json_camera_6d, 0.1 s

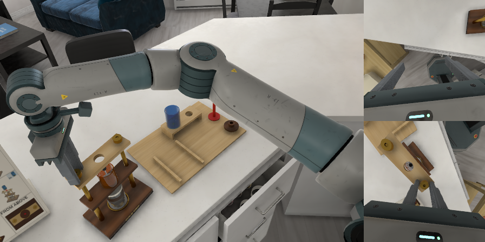R -266 130 698, 7 71 70, 7 69 -72, 34. L -335 354 464, 7 71 70, 54 -62 58, 128. Base. Camera 829, -7 -71 -70
{"right": {"position": [-0.266, 0.130, 0.698], "rotation": [0.995, -0.101, 0.006, 0.075, 0.693, -0.717], "gripper": 0.034}, "left": {"position": [-0.335, 0.354, 0.464], "rotation": [-0.842, -0.333, 0.425, 0.535, -0.617, 0.576], "gripper": 0.128}, "base": [0.000, 0.000, 0.000]}

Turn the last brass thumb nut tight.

{"right": {"position": [-0.266, 0.131, 0.698], "rotation": [0.994, -0.112, 0.016, 0.089, 0.691, -0.717], "gripper": 0.019}, "left": {"position": [-0.334, 0.354, 0.464], "rotation": [-0.842, -0.332, 0.425, 0.535, -0.616, 0.578], "gripper": 0.128}, "base": [0.000, 0.000, 0.000]}
